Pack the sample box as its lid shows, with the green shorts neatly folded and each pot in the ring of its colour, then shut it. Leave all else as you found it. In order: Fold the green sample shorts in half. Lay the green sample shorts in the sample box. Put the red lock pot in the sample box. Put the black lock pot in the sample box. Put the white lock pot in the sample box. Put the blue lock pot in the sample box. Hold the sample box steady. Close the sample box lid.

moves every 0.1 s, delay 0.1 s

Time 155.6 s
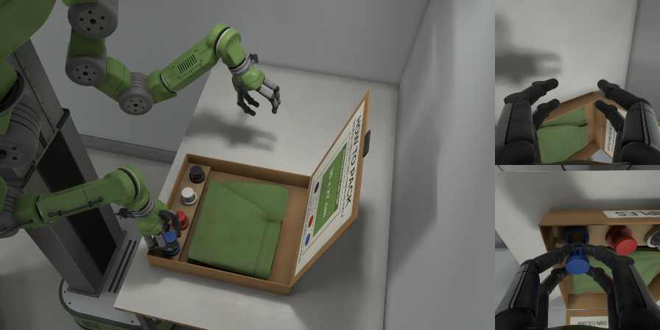C553 R447780402529595495522499598014t519485646i518515646m482515646r482485646e353734396 L513754500545588489583453469059t519538647i518463646m482463647r482537647e419738498

R497505501i502484493m502487495r502513495
Ri502484493m502487495r502513495
Ri502484493m502487495r502513495
Ri502484493m502487495r502513495
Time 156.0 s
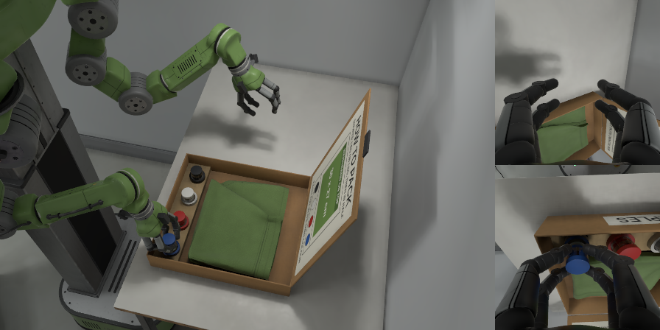C553 R446784403529596495524498597014t519485646i518515646m482515646r482485646e352734395 L513754500545588489583453469059t519538647i518463646m482463647r482537647e419738498

Ri502484493m502487495r502513495
R500501500i502484493m502487495r502513495
R500502500i502484493m502487495r502513495
R499503500i502484493m502487495r502513495
R499503500500501499500i502484493m502487495r502513495
R500504500i502484493m502487495r502513495
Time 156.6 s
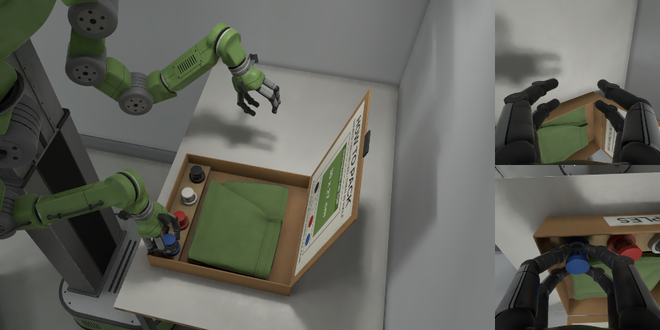C553 R446785403529596495524498597014t519485646i518515646m482515646r482485646e352735396 L513754500545588489583453469059t519538647i518463646m482463647r482537647e419738498

R500505500500500500500i502484493m502487495r502513495
R499505500i502484493m502487495r502513495
R499504500i502484493m502487495r502513495
R499504500i502484493m502487495r502513495
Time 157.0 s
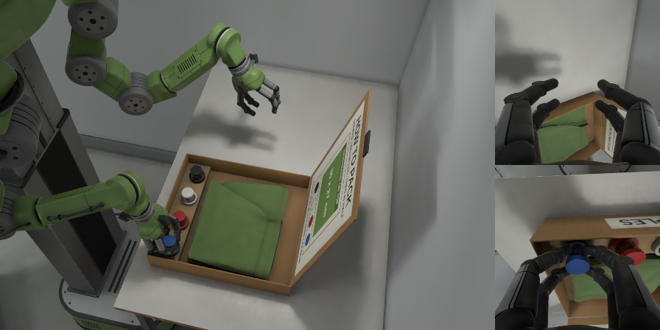C553 R446787403529595495525498597014t519485646i518515646m482515646r482485646e352735395 L513754500545588489583453469059t519538647i518463646m482463647r482537647e419738498

R500504500i502484493m502487495r502513495
R500503500i502484493m502487495r502513495
Ri502484493m502487495r502513495
Ri502484493m502487495r502513495
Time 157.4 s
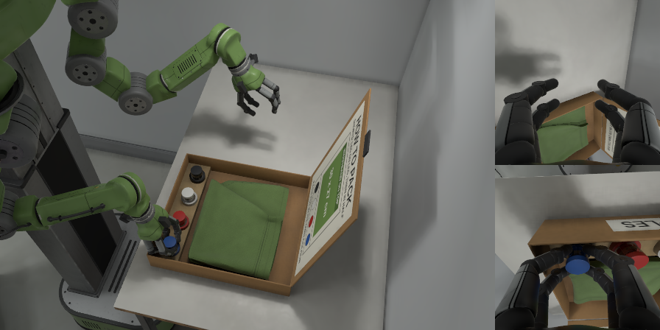C553 R446788403529595494525498597014t519485646i518515646m482515646r482485646e352735395 L513754500545588489583453469059t519538647i518463646m482463647r482537647e419738498

Rt499510496i502484493m502487495r502513495
Ri502484493m502487495r502513495
Ri502484493m502487495r502513495
Ri502484493m502487495r502513495
Rt499505498i501491497m501493498r501507498
R500500500t500501500i500499500m500499500r500501500
R500499500t500499500i500501500m500501500r500499500
Rt500498500i500502500m500501500r500499500
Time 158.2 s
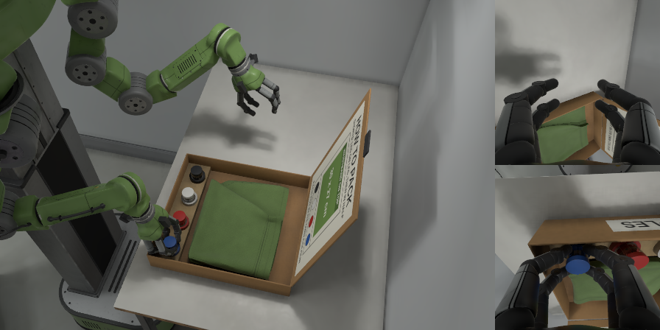C553 R446788403529595494525498597015t519485646i518516646m482515646r482485646e352735395 L513754500545588489583453469059t519538647i518463646m482463647r482537647e419738498

Rt500498500i500502500m500502500r500498500
Rt500498500i500502500m500502500r500497500
Rt500498500i500502500m500503500
Rm500502500
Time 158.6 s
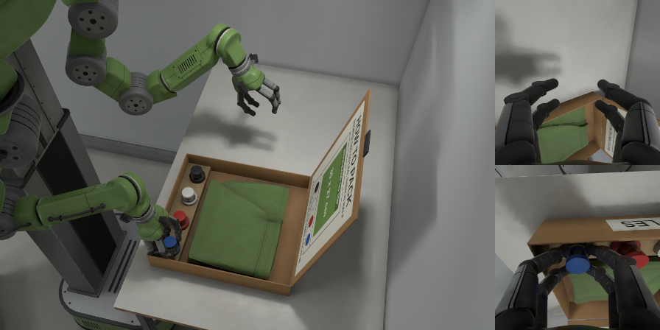C553 R446788403529595495525498597020t519482646i518519646m482518647r482482646e352735395 L513754500545588489583453469059t519538647i518463646m482463647r482537647e419738498

Rt500499500r500499500
R499498500t500499500i500501500m500501500r500499500 L499498500
R499493500m500501500r500499500e499491500 L499493500e500493500
R499485500t500499500i500501500r500499500e500483500 L499485500e500485500
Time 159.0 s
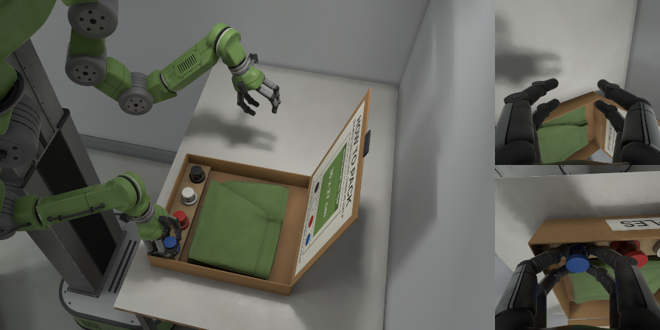C553 R446788403529595495525498597023t519480646i518520646m482520647r482480646e352735395 L513754500545588489583453469059t519538647i518463646m482463647r482537647e419738498

R499479500e500478500 L500478500e500479500
R499474500r500499500e500477500 L499473500e502476500
R500473500e501477500 L499473500e502476500
R500475500e501478500 L499475500e501477500
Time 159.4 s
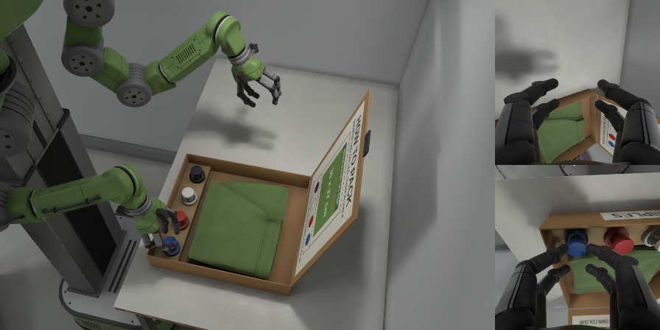C553 R446779403529595495525498597025t519479646i518521646m482521647r482479646e352726395 L513745500545588489583453469059t519538647i518463646m482463647r482537647e420730498

R500477500e500478500 L500477500e500477500
R499478500e500477500 L500478500e500478500
R499480500e499478500 L499480500e499479500
R499485500e499479500 L499485500e497480500
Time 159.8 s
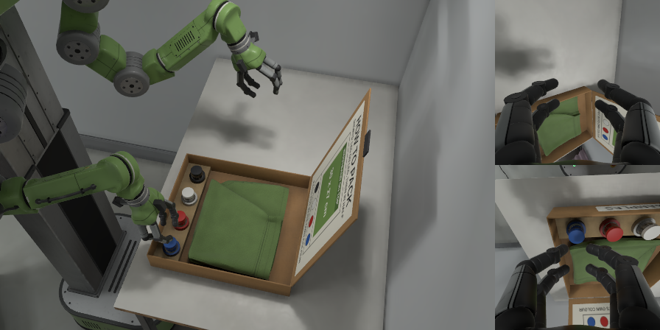C553 R446767403529595495525498597025t519479646i518521646m482521647r482479646e352716395 L513733500545588489583453469059t519538647i518463646m482463647r482537647e420720498

R499493500 L499492500
hold
hold
hold
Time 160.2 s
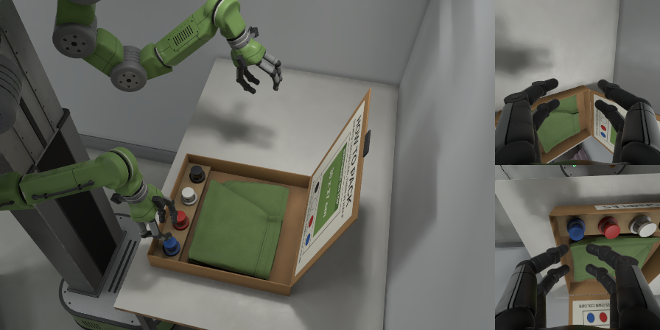C553 R446765403529595495525498597025t519479646i518521646m482521647r482479646e352711395 L513731500545588489583453469059t519538647i518463646m482463647r482537647e419715498

R500499500
Rt499498500i500502500m500502500r500498500 Lt500498500i500502500m500502500r500498500
R500499498t499492500i500508500m500508500r500493500 L500495498t500495500i500505500m500505500r500495500
R501498495t500487500i500513500m500513500r500487500 L501490495500500499500m500505500
R502498494t500484500i500516500m500517500r500484500 L501488493t500495500i500505500m500505500r500495500
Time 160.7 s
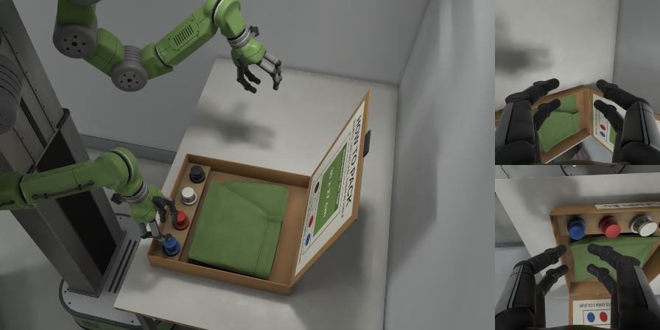C553 R446764403529595495525498597035t518474646i518525646m482525647r482475646e352711396 L514729499546588489583453469053t519534647i518466646m482466647r482535647e420714498

R503498493t500483500i500518500m500518500r500482500 L502487492499500499500i500504499m500505499r500496499
R503498493500500501500t500483500i500518500m500518500r500482500 L503486492t500499500i500501500m500501500r500499500
R503498492t500482500i500519500m500518500r500481500 L502486491499499499500t500497500i500503500m500504500r500496500
R503498492t500482500i500519500m500518499r500481500 L502485490500499498500t500499500i500500501m500500501r500499501
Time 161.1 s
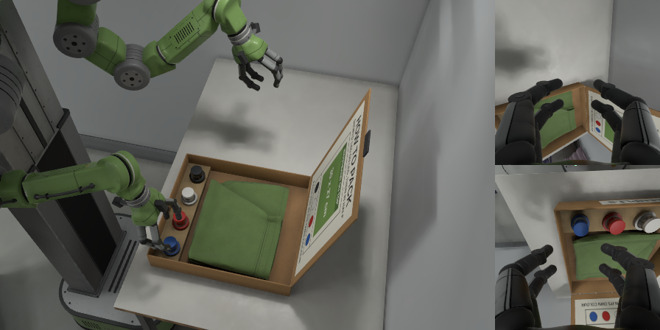C553 R448763400529596495525498597077t518453647i518546647m482546647r482454647e353711398 L515724496547588488582452469046t519531647i518469646m482470646r482531646e422713498

R503497491t500481500i500518500m500519499r500482500 L503483490500500498500
R503497490500500501500t500482500i500518500m500519500r500482500 L503482489499500498500m500499500r500501500
R504498490t500491501m500513500 L504482487
R504498489t500494500 L505481486499500499500
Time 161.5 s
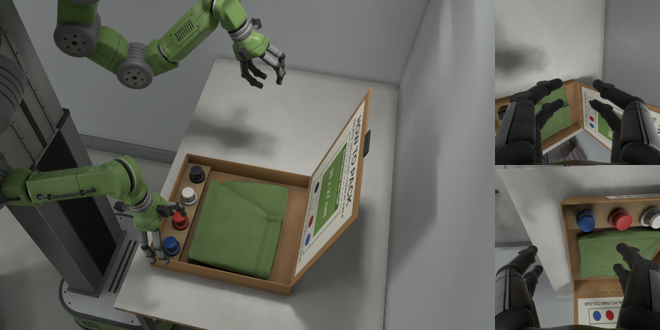C553 R449763396528596495525498597120t518431647i518567647m482568647r482433647e355712401 L516717491549586488581449470045t519530647i518469647m482470647r482530647e425711497

R505497488i500502500r500498500 L505480484499500498500
R505497487499500501500t500499499 L505479483499500498500
R505497487 L506478482499500498500
R505497486500500501500 L507478480499499497500
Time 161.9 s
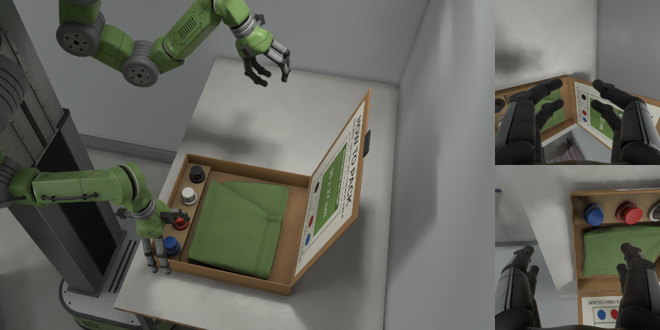C553 R452762390527596494524499597126t518426647i518574647m482574647r482426647e359713404 L519708483551585487580447471045t519530647i518469647m482470647r482530647e430708495

R506496484500500501500 L507478479499499497500
R507496483 L507479477499500498500
R506497484500500501500 L508479475499500498500
R506497483 L509479473499499498500
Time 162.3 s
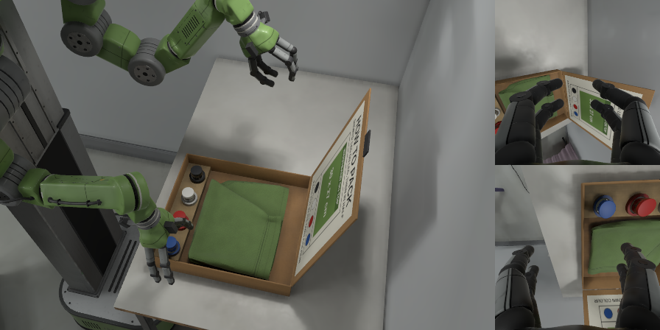C553 R455760383525597495524499597126t518426646i518574647m482574647r482426647e365714406 L523698474554583486578444473045t519530647i518469647m482470647r482530647e436704492

R507497482499501501500 L510480472
R507498482499501502500 L510479470
R506497482 L510479468499499500500
R506497481500500501500e517504497 L510478466
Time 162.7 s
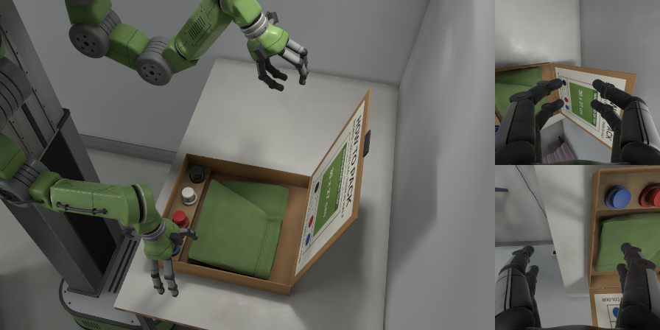C553 R457760376523597494525500597126t518426646i518574647m482574647r482426647e372714406 L527691462555582487578443474045t519530647i518469647m482470647r482530647e444697486

R506498481e518504495 L511479466
R507497482500500501500e517502494 L512481466499499500500
R506497482500500501500e517501493 L512483466
R506498482500500501500 L512486468499500499500
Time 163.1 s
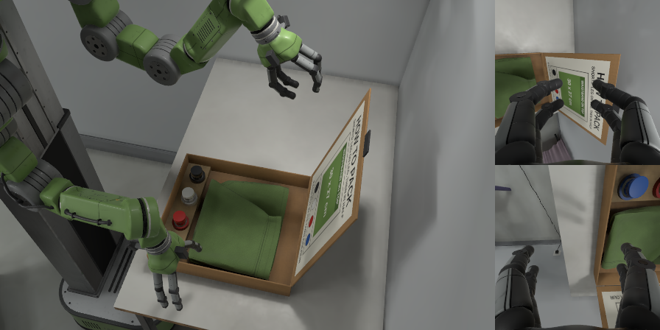C553 R461758366522597495525500597126t518426646i518574647m482574647r482426647e379716404 L533681445555583487579444476045t519530647i518469647m482470647r482530647e452688477

R506498483500500501500 L513488469498500499500
R506497484 L514490471
R505498484500500501500 L514492474499499500500
R504498485 L514495477
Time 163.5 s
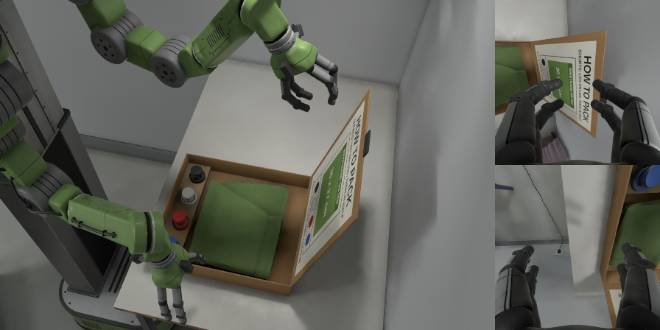C553 R464758358521598495525499597126t518426646i518574647m482574647r482426647e386716400 L539677431555582486579443477045t519530647i518469647m482470647r482530647e458682468

R505498486 L514498479
R504498487500500501500 L514499481499500500500
R504498488 L515499483
R504498489 L515499484499500501500
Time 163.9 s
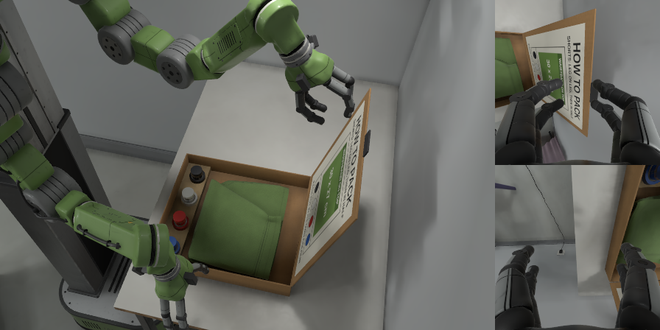C553 R465758353519598496525499597126t518426646i518574647m482574647r482426647e391715397 L545676422555583487580444478045t519530647i518469647m482470647r482530647e463676461

R503498490 L515500485
R503498490499500501500 L514500487500500500500
R502499491 L514500489500500501500
R502498492 L513500490
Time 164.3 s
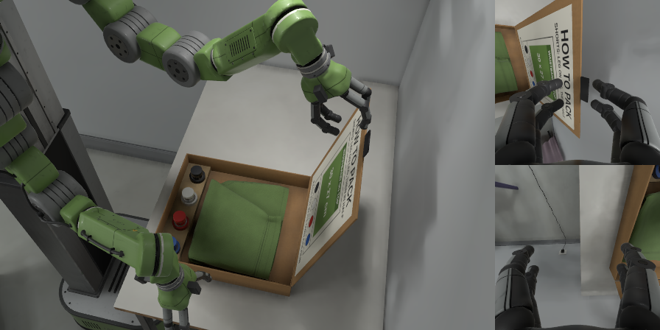C553 R467757348518598496525500597126t518426646i518574647m482574647r482426647e395715394 L552676415553584487581445478045t519530647i518469647m482470647r482530647e468671457

R502499493 L512500491499499500500
R502499493500500500500 L511500492
R502498494 L511500493500500500500
R501499495500500501500 L510500493
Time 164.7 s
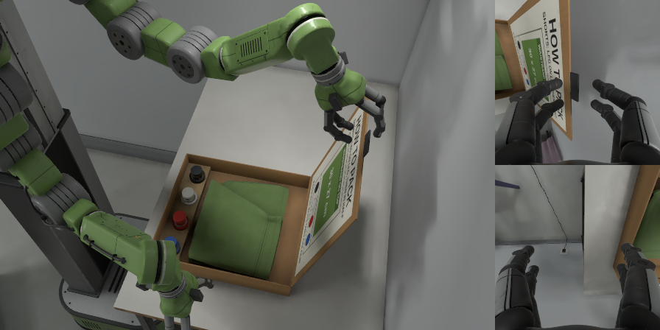C553 R469757344518598496525500597126t518426646i518574647m482574647r482426647e397714392 L558676410552584487582446479045t519530647i518469647m482470647r482530647e471665454

R501499495 L510500494500500500500
R501499497 L506500496
L501499500499500500500
hold
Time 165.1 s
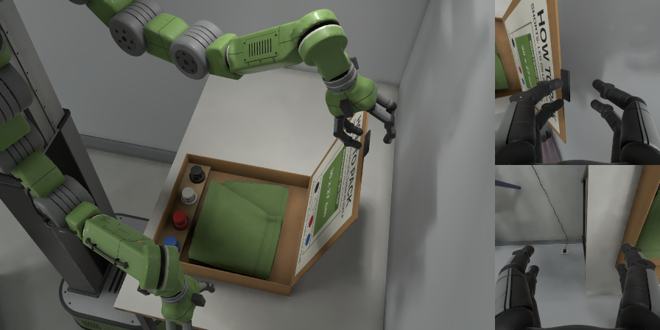C553 R470757341517599496525500597126t518426646i518574647m482574647r482426647e399714390 L563677406551585488582447479045t519530647i518469647m482470647r482530647e474660452

hold
hold
hold
L499500502
L499499503
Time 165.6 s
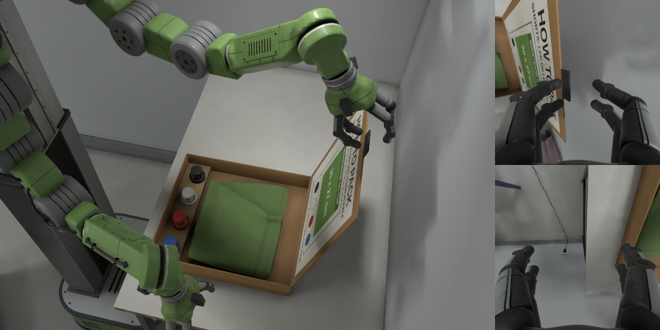C553 R469757341517598496525500597126t518426646i518574647m482574647r482426647e399714390 L562677406551585487582447479045t519530647i518469647m482470647r482530647e474661453

R499498501
hold
hold
hold
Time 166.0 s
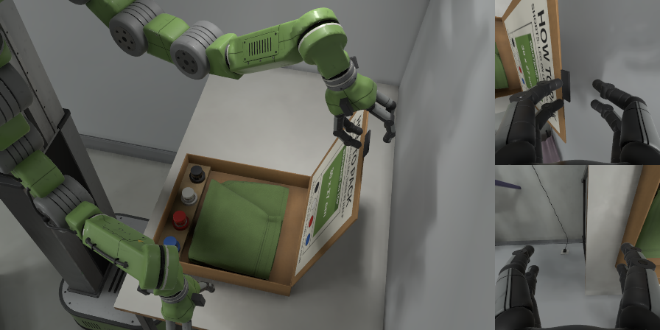C553 R469757341517598496525500597126t518426646i518574647m482574647r482426647e399714390 L562677407551585487582447479045t519530647i518469647m482470647r482530647e474661453

L499502502
L499505503
L499508503
L498509503
L498511503
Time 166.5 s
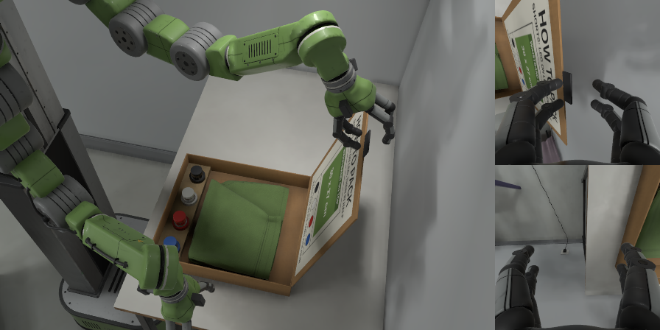C553 R469757341517598496525500597126t518426646i518574647m482574647r482426647e399714390 L562679407551585487582447479045t519530647i518469647m482470647r482530647e473663453

L498512503
L498514503
L497514502
L497512502
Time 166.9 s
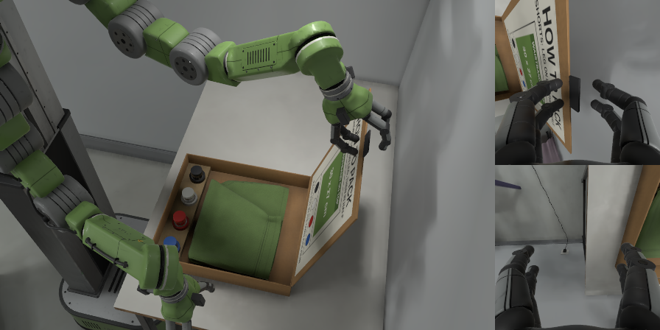C553 R469757341517598496525500597126t518426646i518574647m482574647r482426647e399714390 L562684408551585487582447479045t519530647i518469647m482470647r482530647e472667454

L497510502
L497507502
L498505502
L498502502
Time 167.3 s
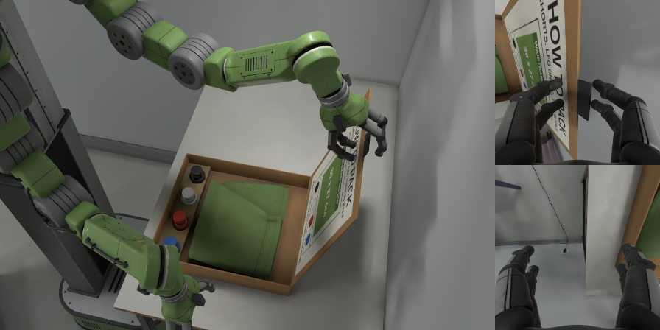C553 R469757341517598496525500597126t518426646i518574647m482574647r482426647e399714390 L561690408551585487582447479045t519530647i518469647m482470647r482530647e471671455

hold
L499499501
hold
Lt500497500i500503500m500503500r500497500
Lt500491500i500509500m500509500r500492500
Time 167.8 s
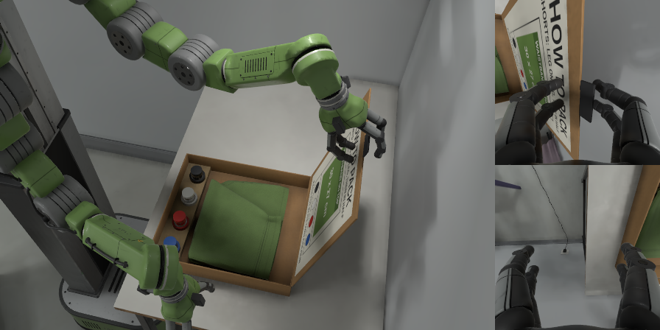C553 R469757341517598496525500597126t518426646i518574647m482574647r482426647e399714390 L561691408551585487582447479045t519530647i518469647m482470647r482530647e471671455

Lt500494500i500506500m500505500r500494500
Lt500496499i500507498m500507498r500493498
Lt500498500i500502500m500502500r500498500
Lt500495500i500505500m500504500r500496500
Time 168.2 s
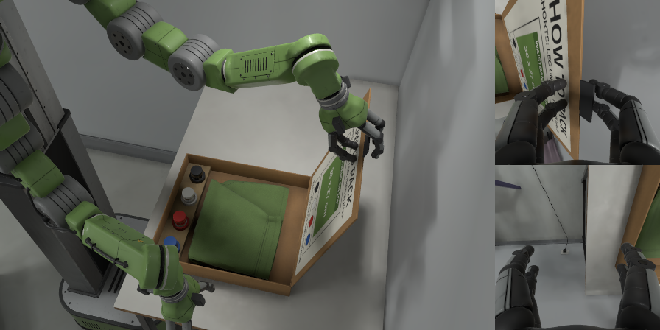C553 R469757341517598496525500597126t518426646i518574647m482574647r482426647e399714390 L561690408551585487582447479031t519523647i518476647m482476647r482524647e471671455

Lm500503501r500497501
Li500504500m500503500r500496500
Lt500498499i500506498m500505498r500496498
Lt500496498i500508497m500507497r500494498
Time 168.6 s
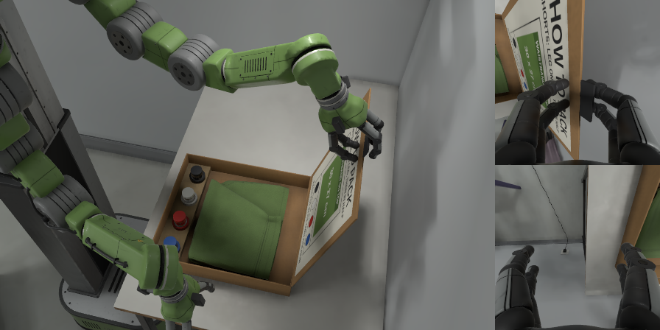C553 R469757341517598496525500597126t518426646i518574647m482574647r482426647e399714390 L561690408551585487582447479023t519518646i518479647m482480647r482519646e471671455

hold
Lm500506498
Lt500497499i500508497m500507498r500497499
Lt500496499i500509497m500508498r500496499
Lt500495498i500510496m500509497r500496498
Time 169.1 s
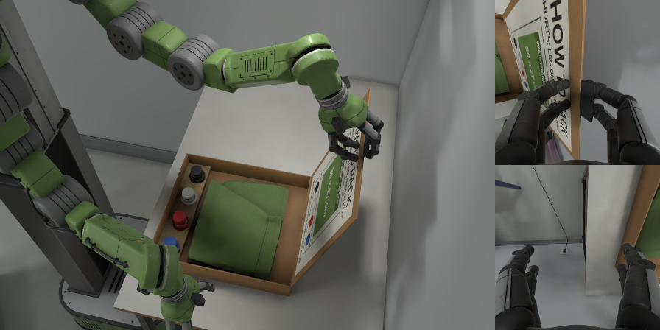C553 R469757341517598496525500597126t518426646i518574647m482574647r482426647e399714390 L561691408551585487582448479020t519517645i518481646m482482645r482514645e471671455

Lt500492498i500513496m500512496r500494498 B499500500
Lt500491497i500514496m500513496r500494498 B492500500
Lr500494498 B480500500
B466500500
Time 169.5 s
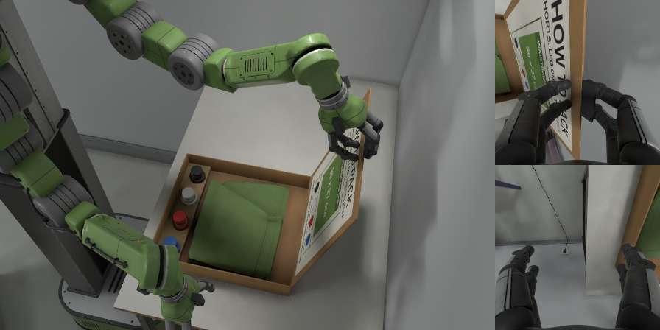C553 R469757341517599496525500597126t518426646i518574647m482574647r482426647e398714390 L561691408550585487583448479017t519516645i518483645m482484645r482511643e470671455

Lt500493498i500508498m500507498r500496499 B454500500
Lt500495499i500503500m500502500r500499500 B445500500
Lt500499500i500498502m500497502r500501500 B441500500
Lt500503501i500495502m500494502r500502500 B441500500
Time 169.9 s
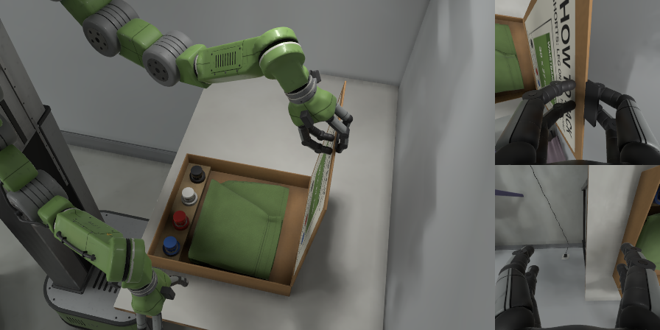C553 R454757345517599496525500597126t518426646i518574647m482574647r482426647e379714395 L546690411550585487583448479008t519514645i518490643m482490643r482512644e452671459

Lt500501501i500499501m500498501r500501501 B445500500
Lt500505502i500494502m500494502r500506503 B453500500
B464500500
Lm500496501r500504501 B477500500
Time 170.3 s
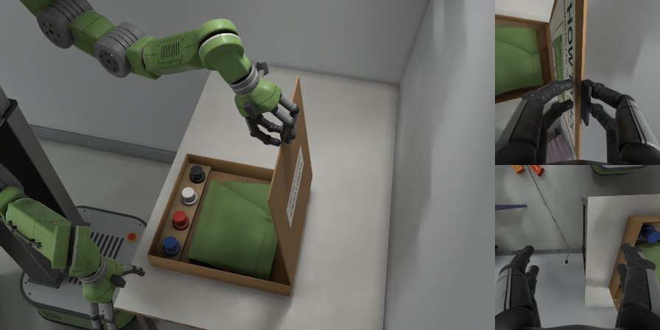C553 R426757352517598496525500597126t518426646i518574647m482574647r482426647e357714400 L517690418552585487582447479013t519515646i518486646m482486645r482514645e428671465

Li500498500 B491500500
hold
hold
R502501501
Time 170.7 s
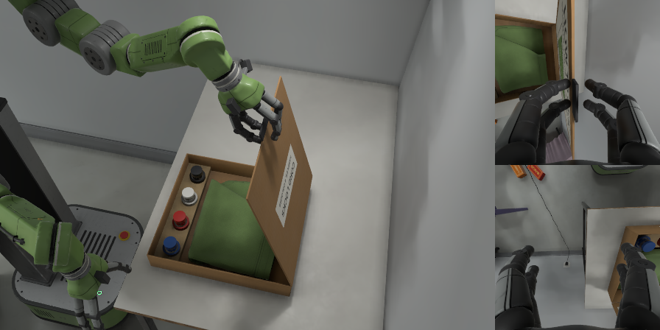C553 R419756353517598496525500597126t518426646i518574647m482574647r482426647e351714401 L511690420552584487582446479021t519518647i518482647m482482646r482518646e423671466

hold
hold
hold
hold
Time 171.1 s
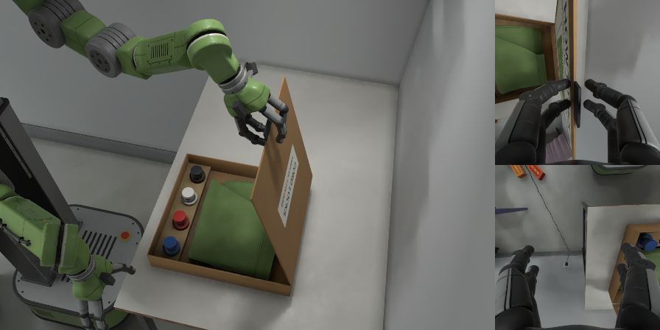C553 R421757353517599496525500597126t518426646i518574647m482574647r482426647e351714402 L513691419551585487582447479021t519518647i518482647m482482646r482518646e422671466

hold
hold
L497501503
L492501505
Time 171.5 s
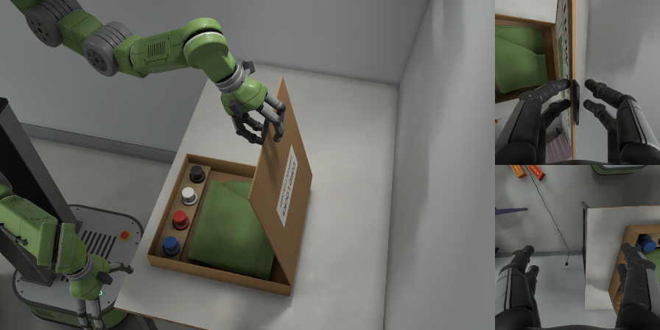C553 R420757353517598496525500597126t518426646i518574647m482574647r482426647e351714402 L512690419551585487582447479021t519518647i518482647m482482646r482518646e422671466

L488502505500501499500
L487502505
L488503504500500499500
L489503504
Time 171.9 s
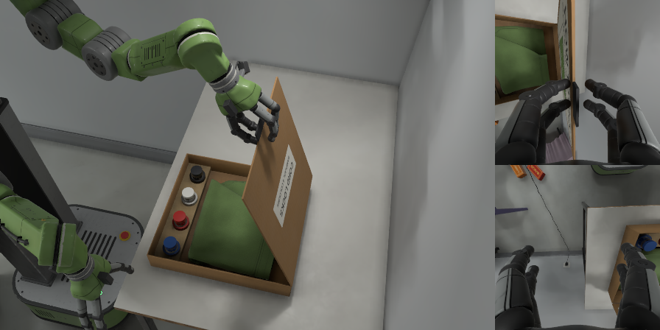C553 R421757353517598496525500597126t518426646i518574647m482574647r482426647e351714402 L509692421552584487582446478021t519518647i518482647m482482646r482518646e420676468

L488505504
L486506504499500499500
L484507505
L482507506500500499500
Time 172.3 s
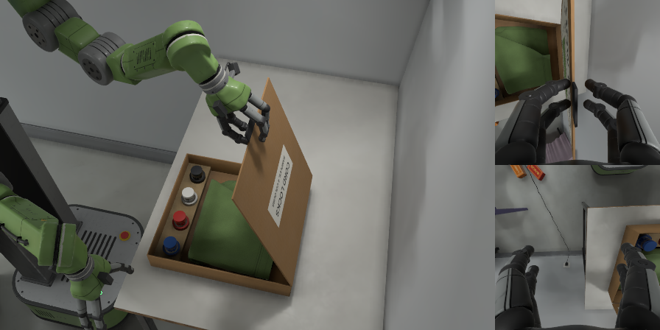C553 R421757353517598496525500597126t518426646i518574647m482574647r482426647e351714402 L505693422553584486581445479021t519518647i518482647m482482646r482518646e416681469

L481508506500500499500
L480509506500500498500
R499499501 L479512506
L477513506499500499500
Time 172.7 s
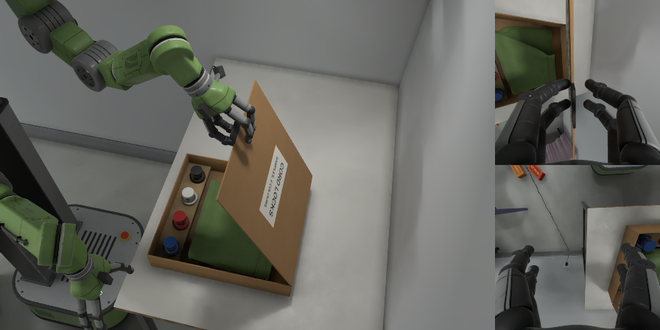C553 R421757353517598496525500597126t518426646i518574647m482574647r482426647e351714402 L497697424555582486580443479021t519518647i518481647m482482646r482518646e409689472

L477514507499500498500
L476516507500500498500
L475518507500500498500
L474520507499500498500
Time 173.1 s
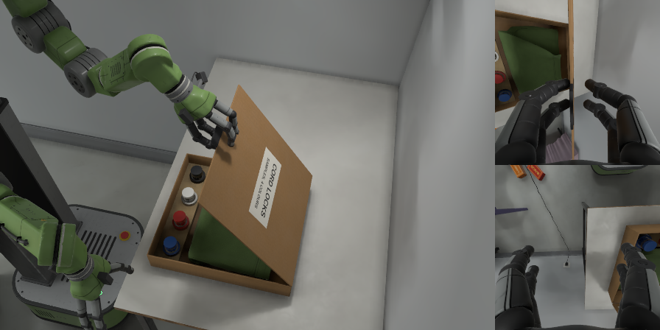C553 R421757353517598496525500597126t518426646i518574647m482574647r482426647e351714402 L486704427558580485578441479021t519518647i518481647m482482646r482518646e400698476

L474522508499499498500
L475523507500499498500
L476524507500500498500
L476526507499500498500
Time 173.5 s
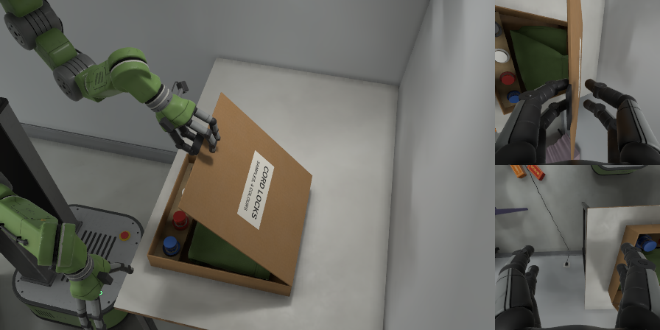C553 R421757353517598496525500597126t518426646i518574647m482574647r482426647e351714402 L476712429560578484576438481021t519518647i518481647m482482646r482518646e389707482

L477527507499500497500
L478528506
L478528506500500498500
L479527506500500497500
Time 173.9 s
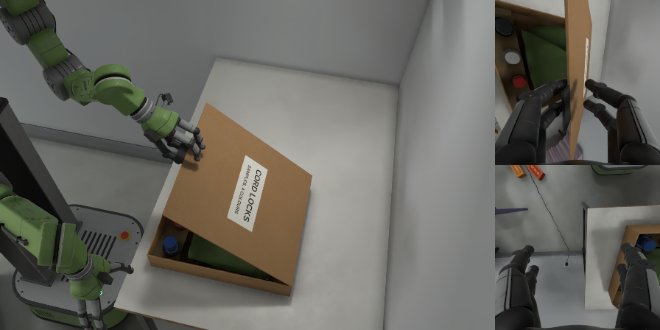C553 R421757353517598496525500597126t518426646i518574647m482574647r482426647e351714402 L466724432563576484573435481021t519518647i518481647m482481646r482518646e378715491

L480527506499500497500
L482527505499500498500
L484527505499500498500
L485526504499500498500
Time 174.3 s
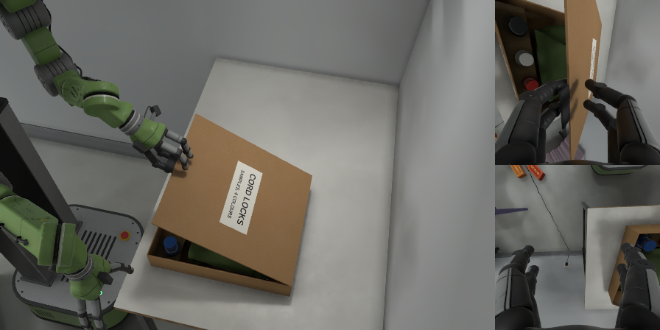C553 R421757353517598496525500597126t518426646i518574647m482574647r482426647e351714402 L457738434566573483571432482021t519518647i518481647m482481646r482518646e368720499

L486525504499500498500
L488524504500501498500
L489523503500501498500
L490521503499500498500
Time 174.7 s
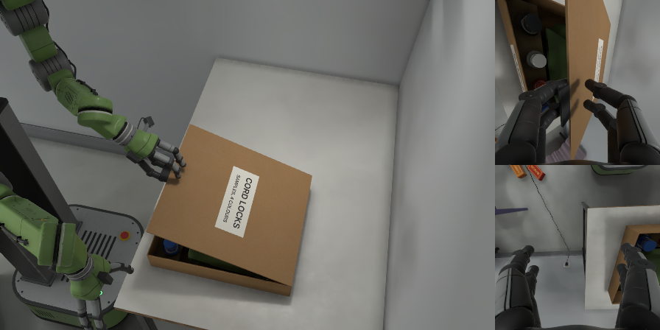C553 R421757353517598496525500597126t518426646i518574647m482574647r482426647e351714402 L451749436568571482569429482021t519518647i518481647m482481647r482518646e362722506

L492519503
L493518503500500499500
L493516502500500499500
L493514502499500499500
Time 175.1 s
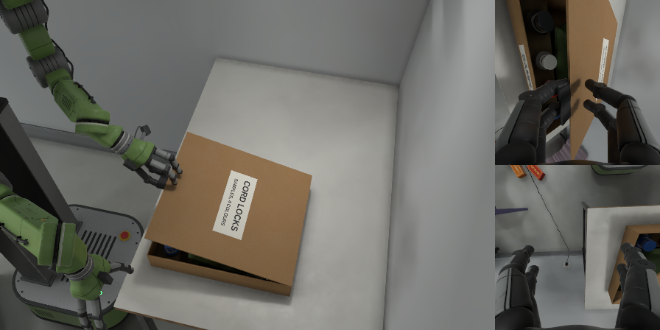C553 R421757353517598496525500597126t518426646i518574647m482574647r482426647e351714402 L448757437570569482567428483021t519518647i518481647m482481647r482518646e359723510

L494513502499500499500
L494512502500500499500
L495510502500500499500
L496510502
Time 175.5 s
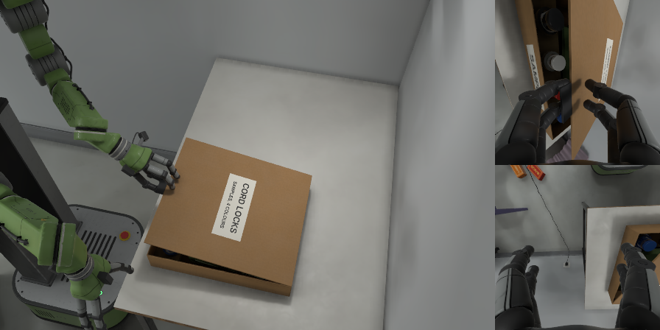C553 R421757353517598496525500597126t518426646i518574647m482574647r482426647e351714402 L446764437571568482566427483021t519518647i518481647m482481647r482518646e357723512

L496509502500500499500
L496507501
L497505501
Li500501500
